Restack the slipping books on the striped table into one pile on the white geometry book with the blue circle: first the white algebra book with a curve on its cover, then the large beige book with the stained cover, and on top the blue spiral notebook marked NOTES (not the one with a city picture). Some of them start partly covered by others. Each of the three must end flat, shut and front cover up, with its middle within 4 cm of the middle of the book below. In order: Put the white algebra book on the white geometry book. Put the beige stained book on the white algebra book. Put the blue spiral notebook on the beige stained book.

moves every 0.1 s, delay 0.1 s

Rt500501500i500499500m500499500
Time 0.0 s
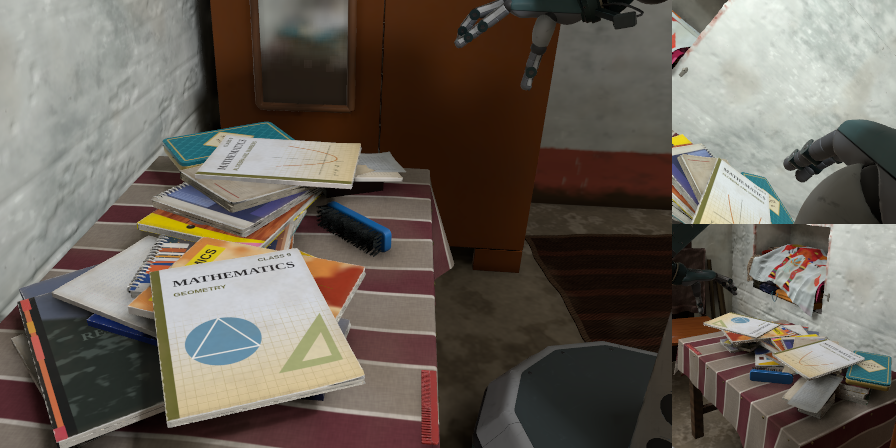C528 R561561492453588509416452526096t515488623i521606624m504606625e550465499

R499500500501499500500t500512501i500488501m500488500
R498500500503498499500t500512501i500486501
R496499501507496497500t500514501i500487500m500488500
R494498501510494496500t500512500i500488500m500488500
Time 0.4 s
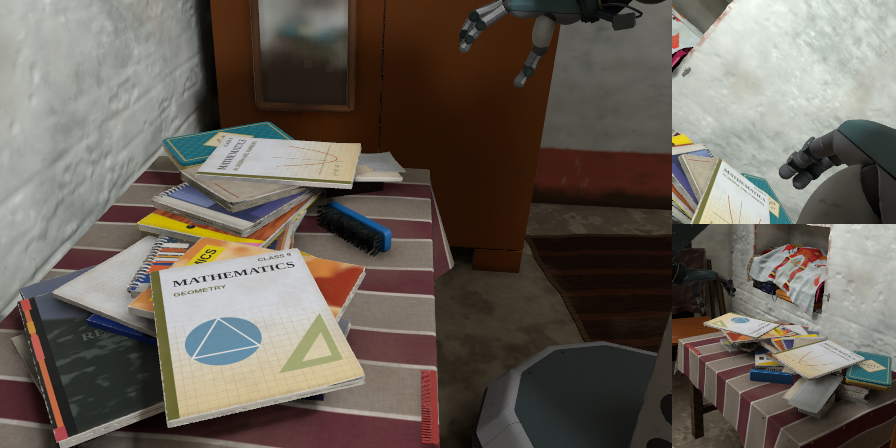C528 R560562492454588511415453523080t515499624i521593625m504595625e550465499

R491498501515491495500t500512500i500488500m500488500
R488498502519488493500t500512500i500488500m500488500
R486498502523485492500t500511500i500488500m500488500
R485497503526483491500t500510500i500489500m500488500
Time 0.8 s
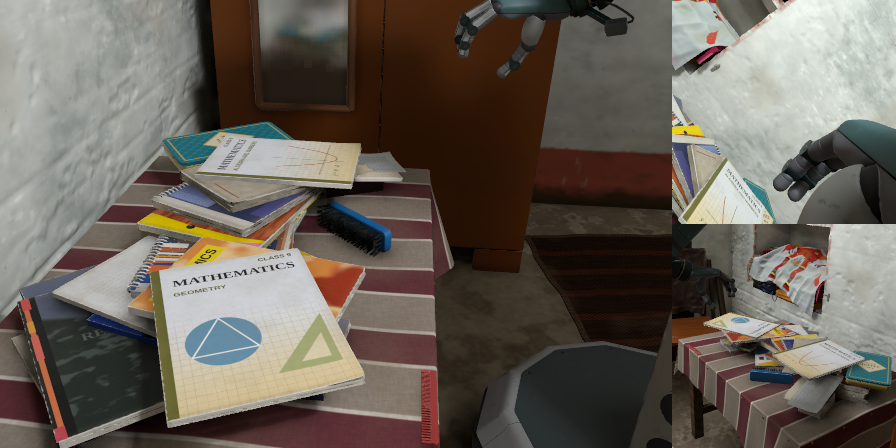C528 R556561494458587525410457501051t515514625i521578625m504581625e548459498

R484497503528482491500t500509500i500495500m500490500
R484498503528482491500t500503500i500496500
R484499503527482491500t500503500m500497500
R484499504527482492500t500503499i500497499m500498499
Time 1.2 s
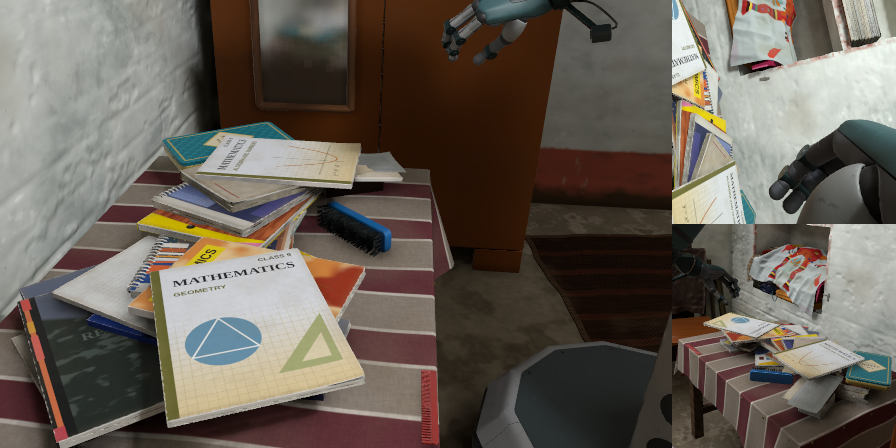C528 R550560496460578547410476464032t515522625i521569625m504569625e547451494

R484498504527482492500t501512497i500491498m500495498
R485498504527482492500t500504499i500497499m500498499
R486499505527482492500t501509498i500495499m500497499
R486499506527482493500t499495501i500505501m500503501
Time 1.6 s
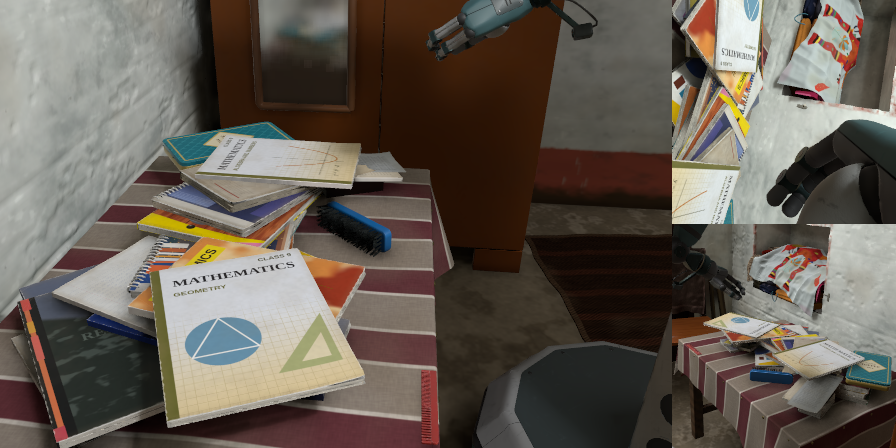C528 R543558498453561563422505438020t516530623i521563624m504566624e546445492

R485499506527482493500
R486499506527482492500t499494502
R486499506527482492500
R486499507526482493500
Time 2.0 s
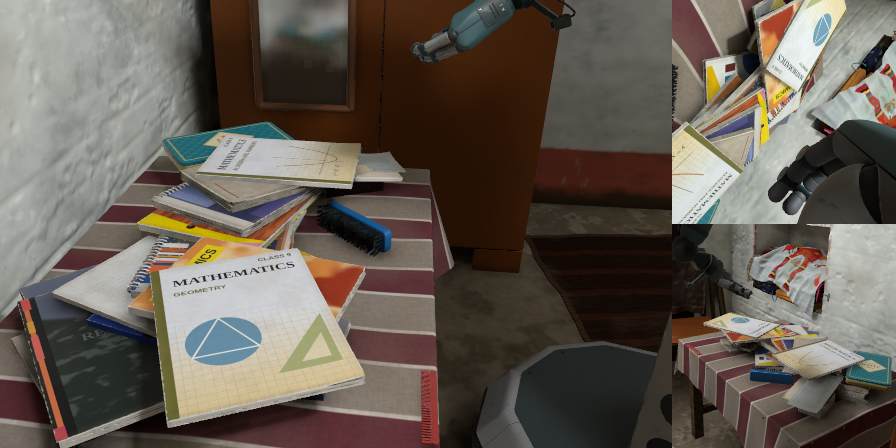C528 R537557501441541569442538428028t515525624i521568625m504568625e546441491

R486499508526482493500
R486499508526482493500
R486498509526482492500
R486498509525483492500
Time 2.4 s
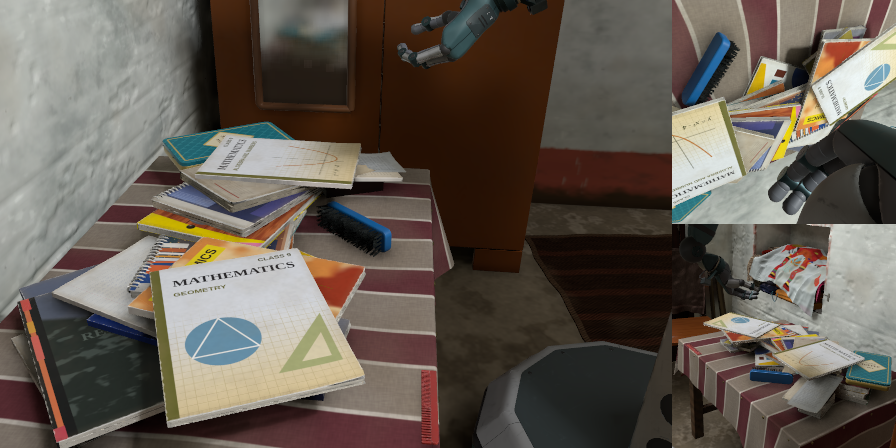C528 R530556503427522564465569436028t515525625i521568625m504569625e546439492

R486498510525483492500
R486498510525482492500
R486498509523483493500
R488498509521485493500
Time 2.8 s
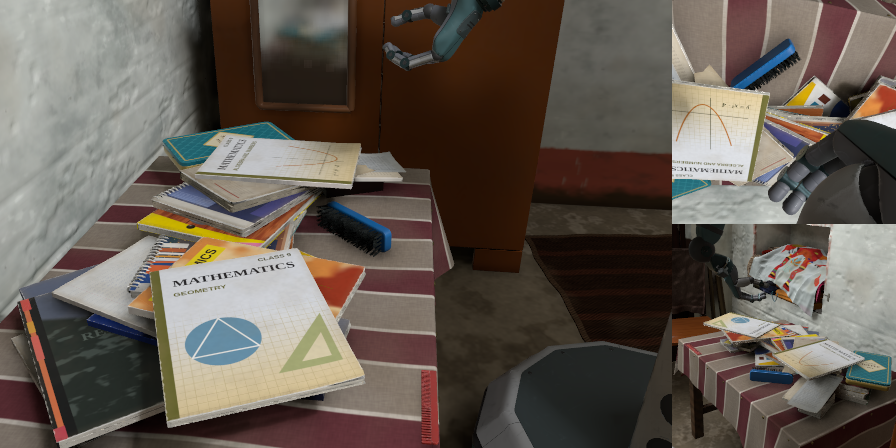C528 R524555507414511550487590459028t515525625i521568625m504569625e546437494

R490498508518487494500
R491498507515489495500
R494499505510492496500
R497499503506495497500
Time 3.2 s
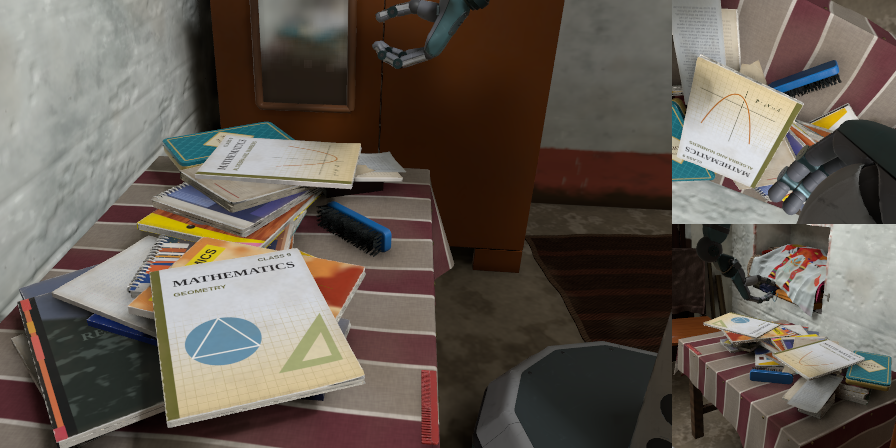C528 R519554509407507536500598481028t515525625i521568625m504569625e547435497

R498499502504497499500
hold
R500500501500500500500
hold
hold
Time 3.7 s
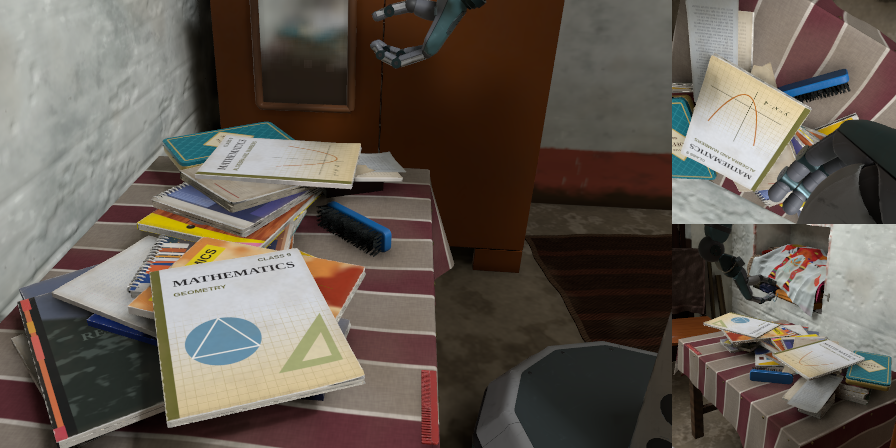C528 R519554510406507533503599485028t515525625i521568625m504569625e547434498

R500501500
R500505500e500504500
R500510500e500509500
R500514500e500514500
R500518500e500518500
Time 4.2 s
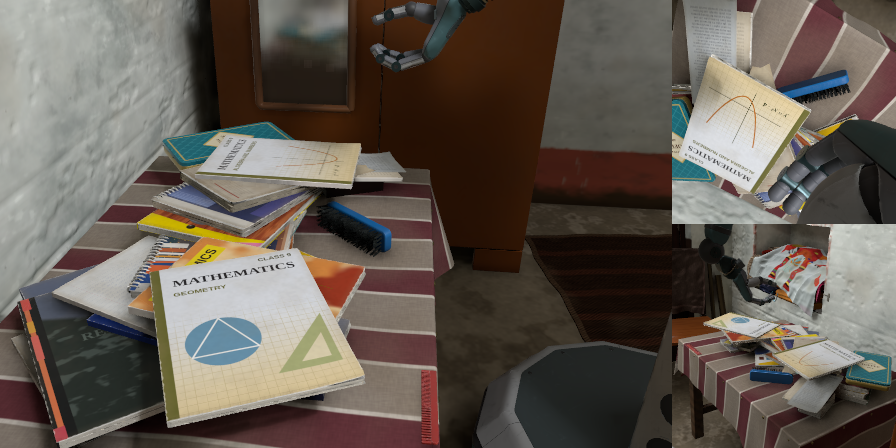C528 R519556510406508533503599485028t515525625i521568625m504569625e547437498

R501523500e500523500
R501527500e500527500
R500528500e500528500
R500527500e500527500
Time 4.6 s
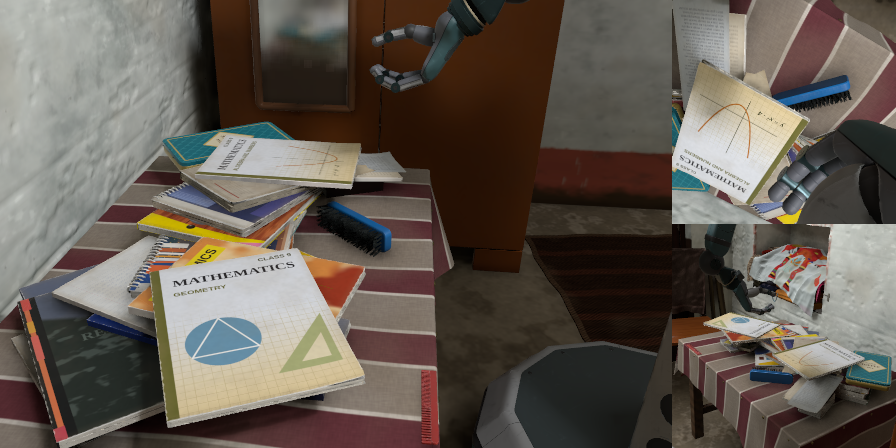C528 R519565510406508533503599485028t515525625i521568625m504569625e547446498

R500526500e500526500
R500524500e500524500
R500523500e500523500
R500522500e500522500
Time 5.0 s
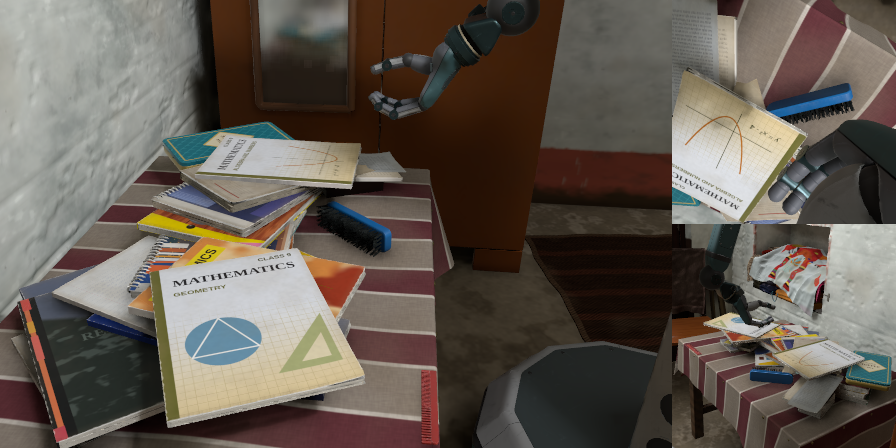C528 R518576510406507533503599485028t515525625i521568625m504569625e547457498

R501521500e500521500
R501520500e500520500
R500520500e500520500
R500520500e500520500
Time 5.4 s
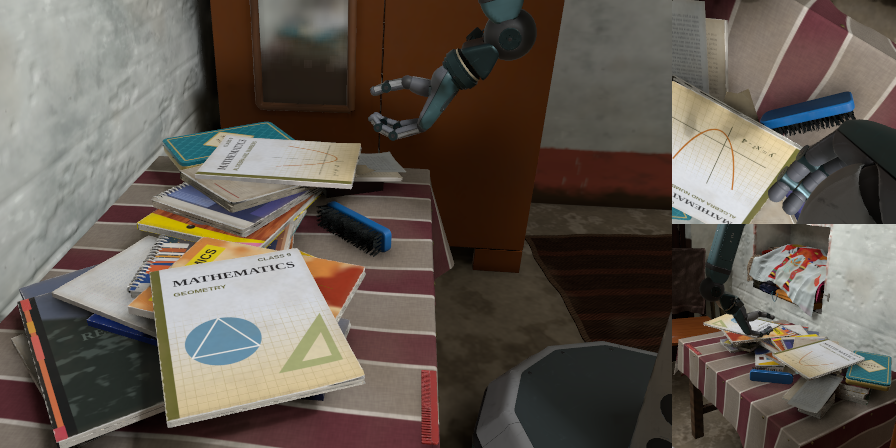C528 R519585509406508533503599485028t515525625i521568625m504569625e547466498

R500520500e500520500
R500520500e500519500
R500521500e500521500
R500520500e500520500
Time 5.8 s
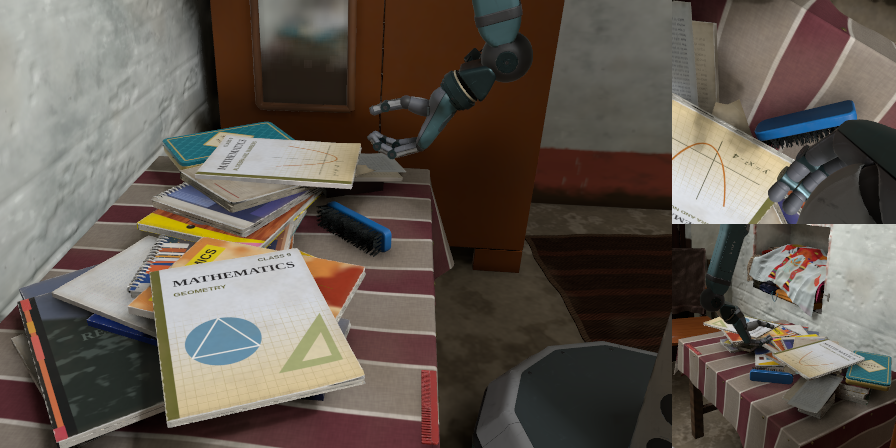C528 R519594509406508533503599485028t515525625i521568625m504569625e547474498

R500519500e500519500
R500518500e500518500
R500517500e500517500
R500516500e500516500
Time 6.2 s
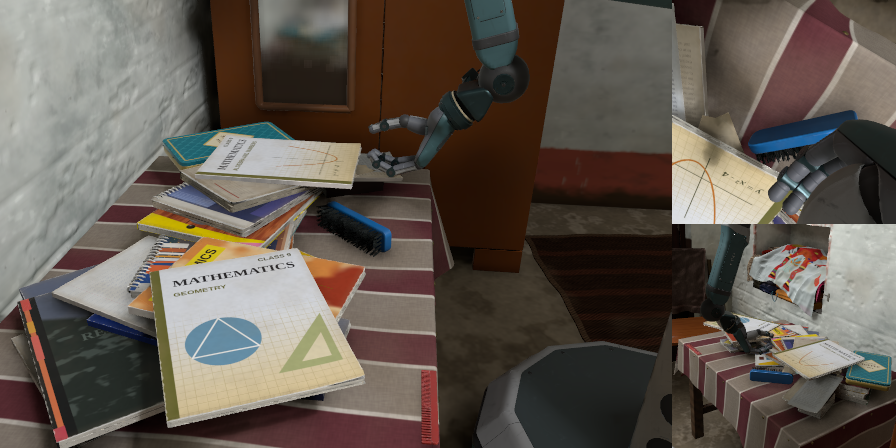C528 R518602509406508533503599485028t515525625i521568625m504569625e547482498

R500516500e500516500
R501516500e500516500
R500516500e500516500
R500515500e501516501
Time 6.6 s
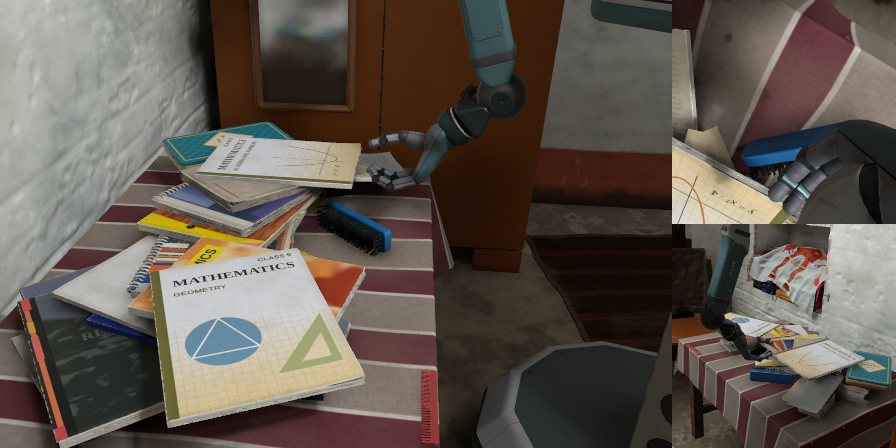C528 R519608509406508533503599485028t515525625i521568625m504569625e547489498

R500518500e500518500
R500519500e500518500
R500516500e501516501
R500511500e501511500
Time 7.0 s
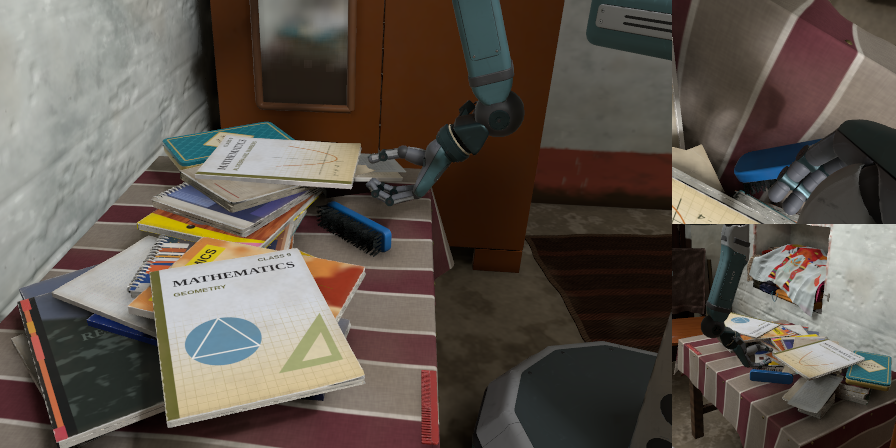C528 R519616509406508533503599485028t515525625i521568625m504569625e547496497

R501506500
hold
hold
hold
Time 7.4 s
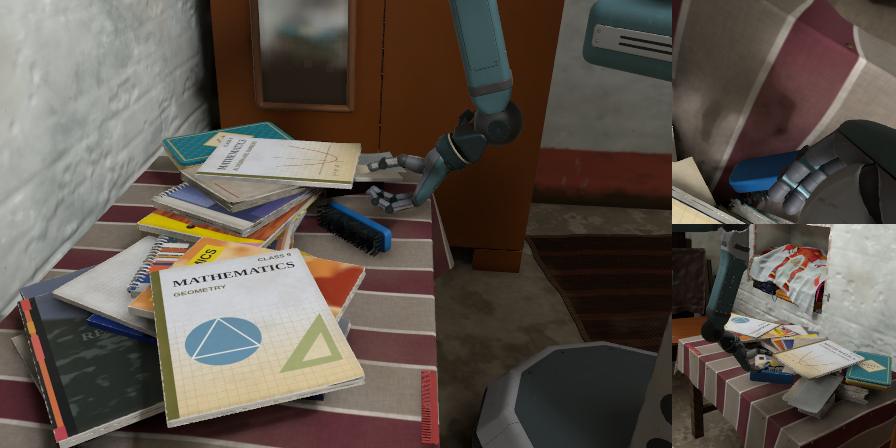C528 R519618509406508533503599485028t515525625i521568625m504569625e547499497

hold
R494501502
R487501503
R481501505
